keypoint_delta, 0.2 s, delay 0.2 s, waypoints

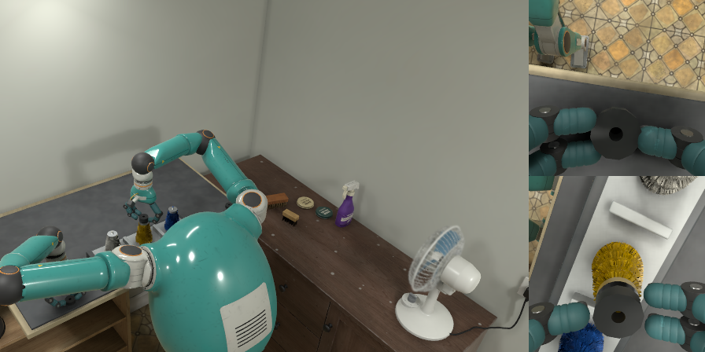R -287 1176 1407, 0 100 0, -94 0 35, 35, tips 0 -26 129, 12 25 131, -12 26 130. L -469 1312 1135, 23 95 -20, -67 1 -74, 23, tips 0 21 129, 12 -21 130, -12 -17 129. Base. Camera 1323, 6 56 83, 99 -11 0

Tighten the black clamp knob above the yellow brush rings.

R500500499485499539513499463t500505500i500493500m500490500 L500500500510500511490500488t500496499i500505498m500500501 B500500500
